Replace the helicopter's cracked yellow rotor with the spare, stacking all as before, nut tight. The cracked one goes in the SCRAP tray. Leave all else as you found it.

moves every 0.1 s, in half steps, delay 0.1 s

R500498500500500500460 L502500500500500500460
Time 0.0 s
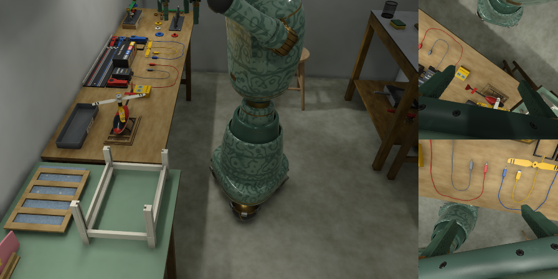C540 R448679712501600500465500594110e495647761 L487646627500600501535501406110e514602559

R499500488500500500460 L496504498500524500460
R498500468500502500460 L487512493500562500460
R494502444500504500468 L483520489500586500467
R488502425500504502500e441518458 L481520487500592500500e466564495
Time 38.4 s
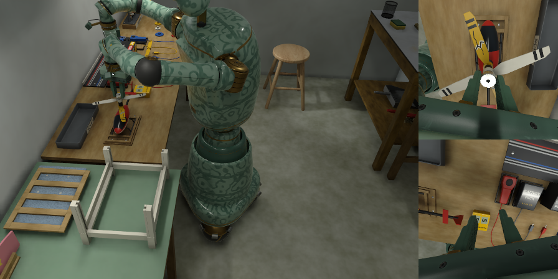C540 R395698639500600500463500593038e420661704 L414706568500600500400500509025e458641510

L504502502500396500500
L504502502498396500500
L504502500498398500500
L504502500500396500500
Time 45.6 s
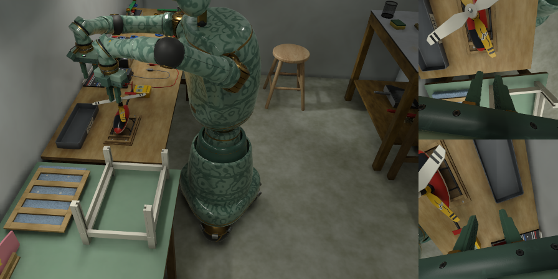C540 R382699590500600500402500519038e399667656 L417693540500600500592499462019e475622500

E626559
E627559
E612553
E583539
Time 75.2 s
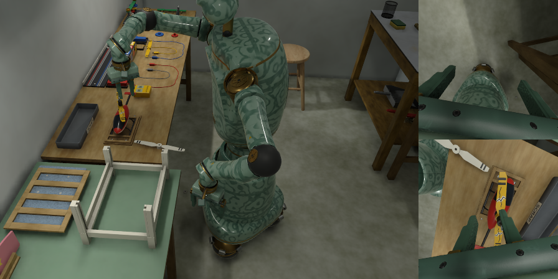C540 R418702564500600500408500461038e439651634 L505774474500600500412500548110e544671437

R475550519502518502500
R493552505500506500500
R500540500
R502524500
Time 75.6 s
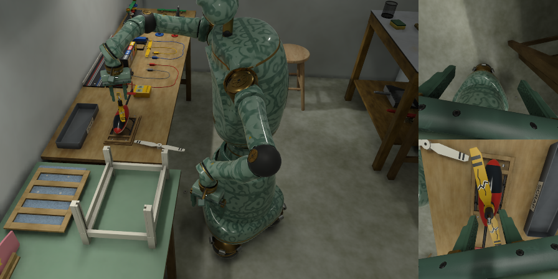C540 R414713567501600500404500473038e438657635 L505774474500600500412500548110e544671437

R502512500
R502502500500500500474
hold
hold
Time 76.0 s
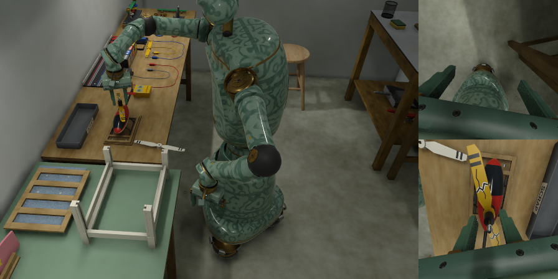C540 R414715567500600500404500473021e438658635 L505774474500600500412500548110e544671437

R500500502
hold
hold
R502476500
R502450500
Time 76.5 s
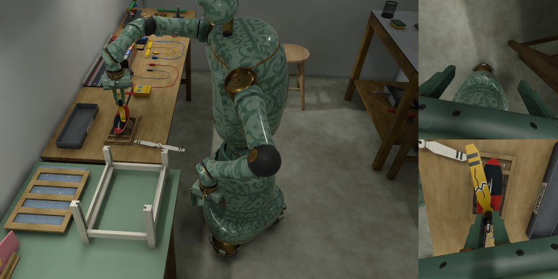C540 R414715568501600500404500473015e438657635 L505774474500600500412500548110e544671437

R500436502
R499434504
R490442514
R480454532
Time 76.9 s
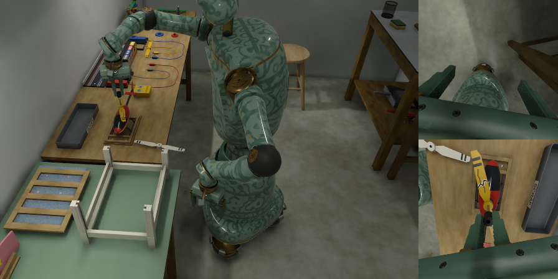C540 R413701568500600499404500473015e440649636 L505774474500600500412500548110e544671437

R462474560500502500500
R447492585500504502500
R436500602500506502500
R431502607502506500500
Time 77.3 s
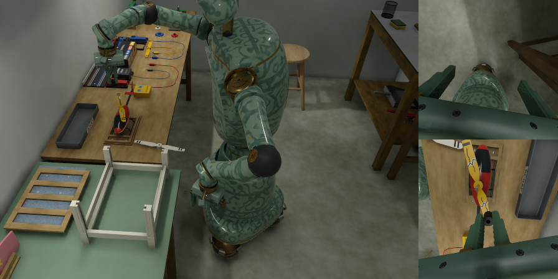C540 R404697583500600499403500475015e441649647 L505774474500600500412500548110e544671437

R433512606502506500500
R436528602500506502500
R446548583500504502500
R462568560
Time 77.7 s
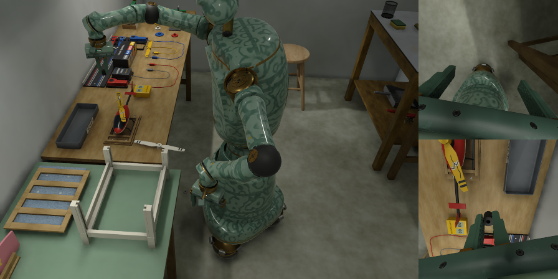C540 R389701606500600499402500479015e442655655 L505774474500600500412500548110e544671437

R478582535500502500500
R489590516
R495594507
R498594500
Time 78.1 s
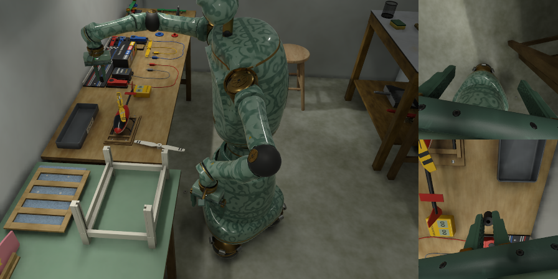C540 R385720613501600500402501480015e442667657 L505774474500600500412500548110e544671437

R502594498
R502588500
R502568500e503530493
R500546500
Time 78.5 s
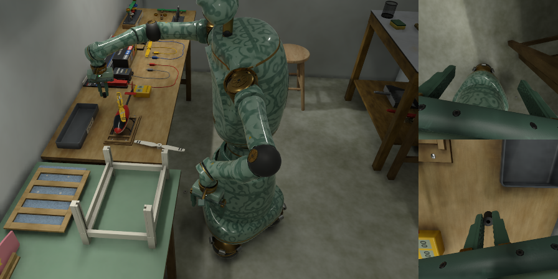C540 R385740613501600500402500480015e442676655 L505774474500600500412500548110e544671437

R502530500
R502520500
hold
R500504500500502500500
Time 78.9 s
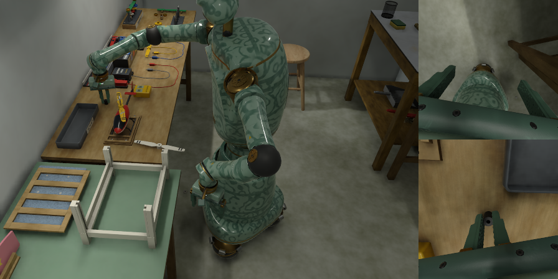C540 R384746613500600500402500480015e442679654 L505774474500600500412500548110e544671437

hold
hold
R500500500
hold
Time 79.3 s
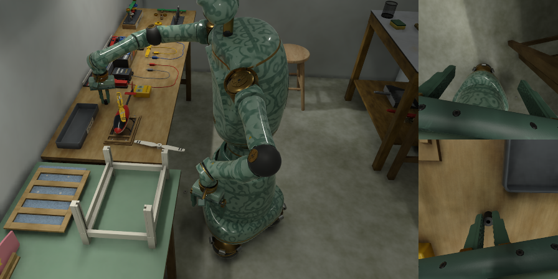C540 R384746613500600500402500480015e442679654 L505774474500600500412500548110e544671437

hold
hold
R500500500500500500523
hold
hold
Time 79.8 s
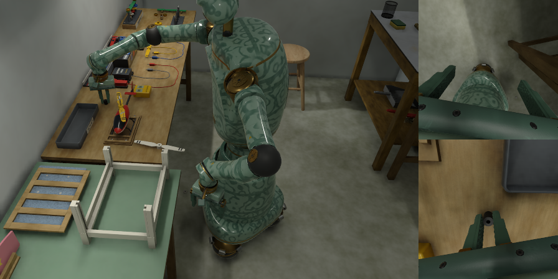C540 R384746613500600500402500480038e442679654 L505774474500600500412500548110e544671437

hold
R502496502
R502478502
R502456500
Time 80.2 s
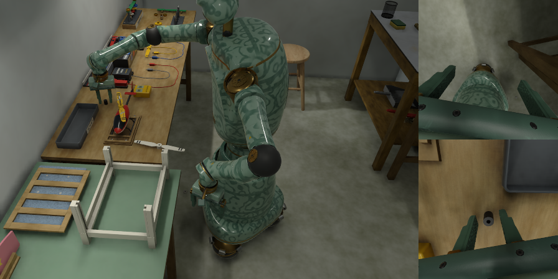C540 R384744613500600500402500480038e442678655 L505774474500600500412500548110e544671437

R502428500
R500404500
R500392502
R502392500500498500500
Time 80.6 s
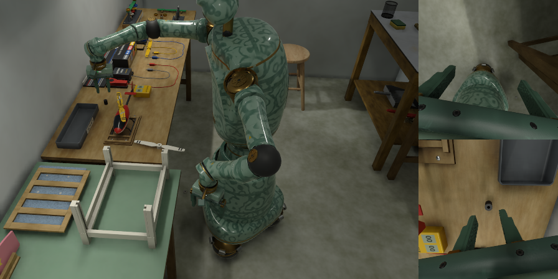C540 R384725613500600500402500481038e442668657 L505774474500600500412500548110e544671437

R508396490
R518402474
R533426449502498500500
R550454421502496500500
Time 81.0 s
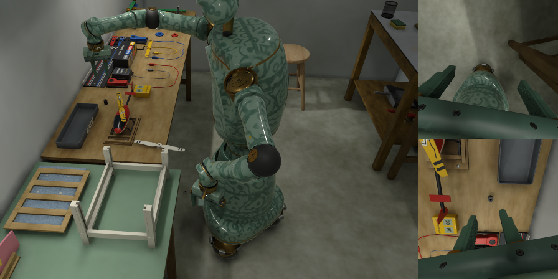C540 R388704607499600500402499479038e442657655 L505774474500600500412500548110e544671437

R563478405500494498500e493472465
R570494395500494498500
R571498391500494500500
R569500393500494500500
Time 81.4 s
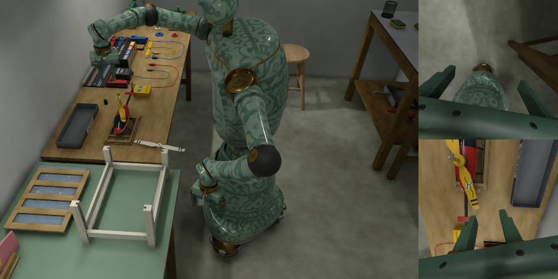C540 R403702584499600501403500475038e440652645 L505774474500600500412500548110e544671437

R560510409498496498500
R548522430498496498500
R531538458
R513554481
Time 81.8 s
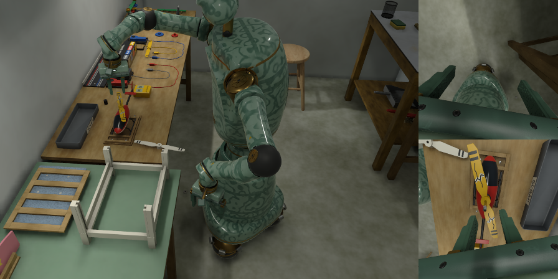C540 R413707568500600500404500472038e439653635 L505774474500600500412500548110e544671437

R503558495
R502554500
R500540500
R500526500
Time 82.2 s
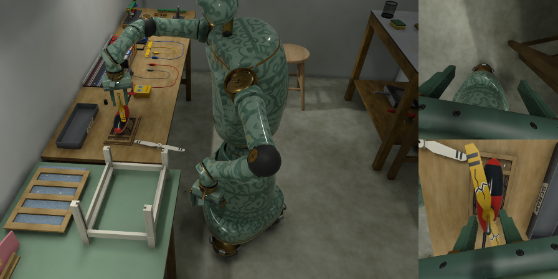C540 R414718567500600500404500472038e438661635 L505774474500600500412500548110e544671437

R500514500
R500504502500500500479
hold
hold
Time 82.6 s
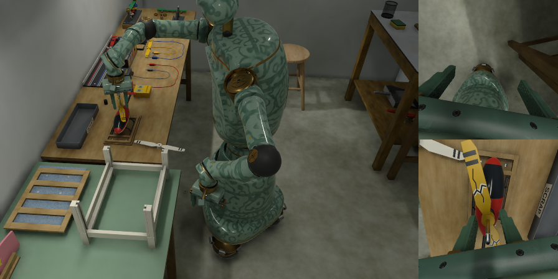C540 R414720567500600500404500472021e438662635 L505774474500600500412500548110e544671437

hold
hold
R502498500500500500495
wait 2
R500478500
R500454500
R502440502
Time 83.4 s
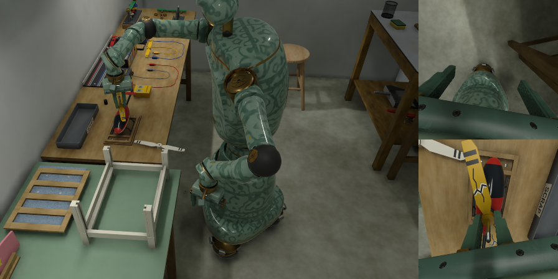C540 R413717567500600500404500472021e438659635 L505774474500600500412500548110e544671437

R502434502
R503434504500496500500
R509438506500492500500
R528456519500476500500
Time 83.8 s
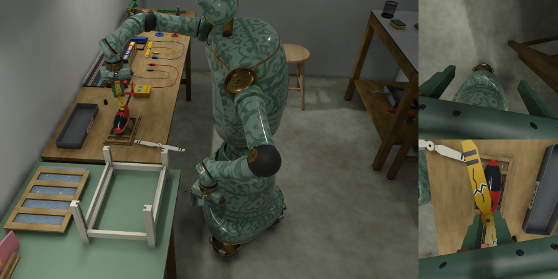C540 R414703568500600500405500470021e439650636 L505774474500600500412500548110e544671437

R551476533500454502500
R574490549500434500500
R593498560502418500500
R602500566502410500500
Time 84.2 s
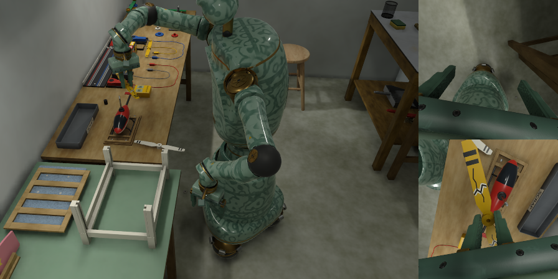C540 R427698576499600499424499435021e441651649 L505774474500600500412500548110e544671437

R602504568502408500500
R600522565502412498500
R590540558502420498500
R570558546502438500500
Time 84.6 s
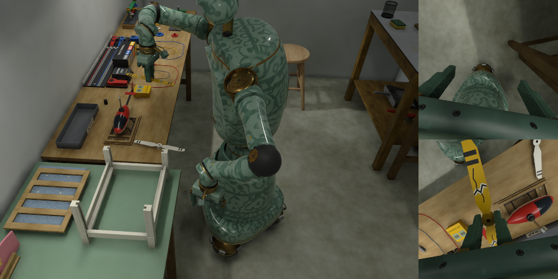C540 R449701590499600499481499402021e444658663 L505774474500600500412500548110e544671437

R546574530502458500500
R528584517502474498500
R514588508500488500500e512584508
R507590503500496500500e516586509
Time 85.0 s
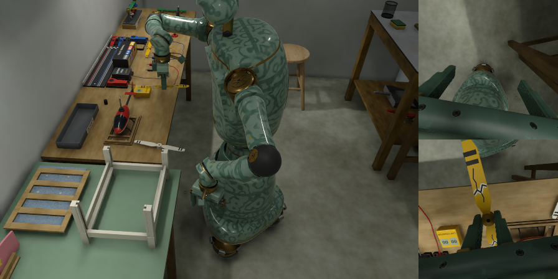C540 R458718596500600500510500401021e446674666 L505774474500600500412500548110e544671437

R502590502e522580506
R500588500
R500582500
R500564500
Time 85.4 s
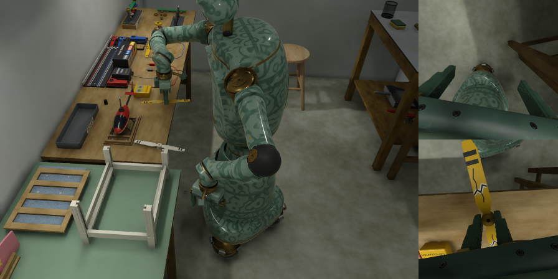C540 R459738596501600501511500401021e451691667 L505774474500600500412500548110e544671437

R500542500
R502526500
R502518500
R500508500
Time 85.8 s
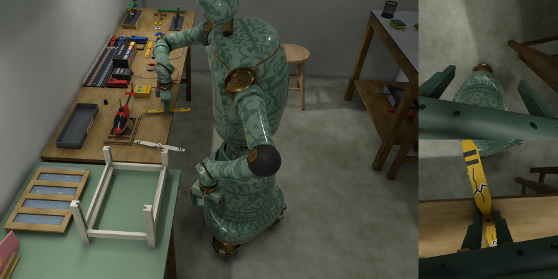C540 R459747596500600500511500401021e454696668 L505774474500600500412500548110e544670437

R500502500
hold
hold
R500500500
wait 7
R500500500500500500517
hold
